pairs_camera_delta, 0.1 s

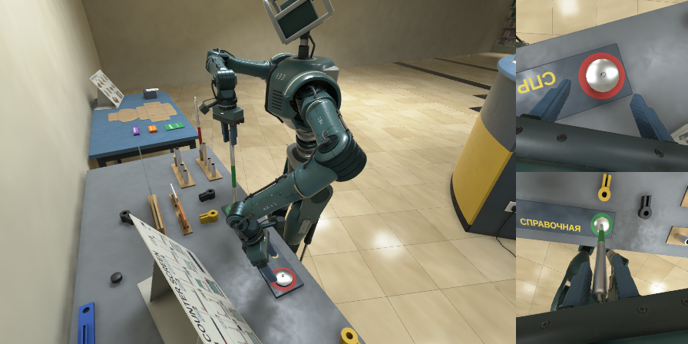R -100 -114 935, 2 85 53, -73 -35 58, 30. L 44 278 781, 44 78 45, -5 52 -85, 82. Base. Camera 721, 0 -85 -52

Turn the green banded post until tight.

R: position x=-1 y=+1 z=+1 rotation rx=-0.2 ry=-20.2 rz=-12.9 | L: position x=+0 y=+0 z=+0 | base forward=+0 left=+0 turn_left=+0.0
